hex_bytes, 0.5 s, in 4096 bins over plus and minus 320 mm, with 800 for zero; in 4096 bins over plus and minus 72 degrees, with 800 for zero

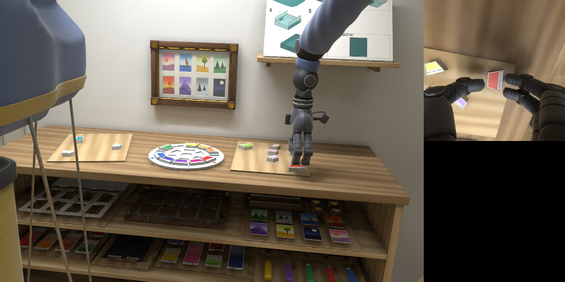R 286 426 1232, 0 100 1, -2 1 -100, 35, tips 0 -30 159, 15 28 160, -15 28 161. Base. Camera 1263, 1 29 96, 100 -3 0

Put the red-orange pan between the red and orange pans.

8038068208077FE803C4C8008008008008008008008008008008007FF
